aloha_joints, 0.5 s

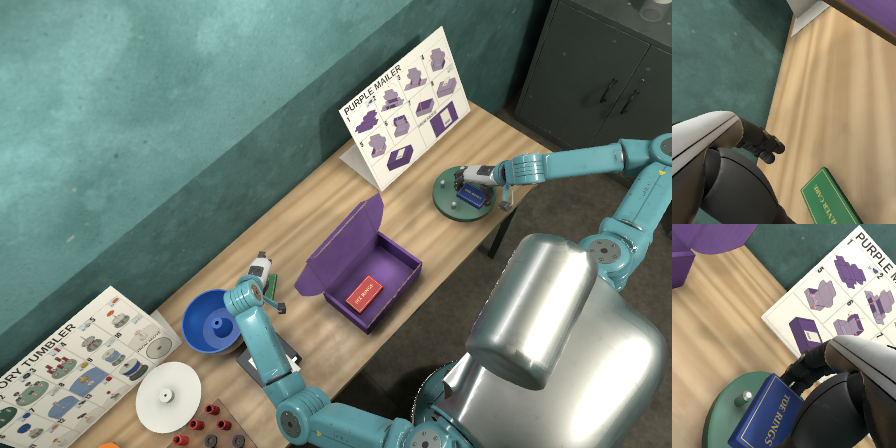R joints 83 90 -86 135 54 -55 50, 420 -339 918, 0 0 -100, 99 11 0, 70, tips 16 4 125, 21 89 126, 4 89 125. L joints 64 27 -36 68 58 -67 -34, 669 224 884, 15 9 -98, -66 75 -3, 96, tips 16 11 124, 21 -105 125, 4 -105 126. Torso joints 264. Base. Camera 122 293 2067, 39 -24 -89, -69 -71 -11
[1.113, 0.474, -0.628, 1.179, 1.017, -1.177, -0.598, 1.00, 0.016, 0.011, 0.124, 0.021, -0.105, 0.125, 0.004, -0.105, 0.126, 1.452, 1.576, -1.493, 2.360, 0.943, -0.953, 0.868, 0.73, 0.016, 0.004, 0.125, 0.021, 0.089, 0.126, 0.004, 0.089, 0.125, 0.264, 0.000, 0.000, 0.000]

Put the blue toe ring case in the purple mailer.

[1.120, 0.456, -0.641, 1.146, 1.004, -1.148, -0.639, 1.00, 0.015, 0.012, 0.123, 0.021, -0.106, 0.124, 0.004, -0.106, 0.125, 1.445, 1.129, -1.464, 2.407, 0.765, -1.321, 1.252, 0.57, 0.016, 0.015, 0.125, 0.021, 0.083, 0.126, 0.004, 0.084, 0.124, 0.263, 0.000, 0.000, 0.000]
